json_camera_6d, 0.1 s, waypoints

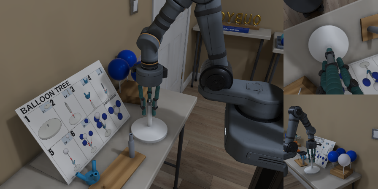R 30 66 930, 1 85 53, -8 53 -84, 31. Base. Camera 1440, -1 -85 -53
{"arm": {"position": [0.030, 0.066, 0.930], "rotation": [0.997, 0.035, -0.075, -0.082, 0.529, -0.845], "gripper": 0.031}, "base": [0.000, 0.000, 0.000]}

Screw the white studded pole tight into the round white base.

{"arm": {"position": [0.030, 0.066, 0.930], "rotation": [0.765, -0.350, 0.541, 0.644, 0.403, -0.650], "gripper": 0.031}, "base": [0.000, 0.000, 0.000]}
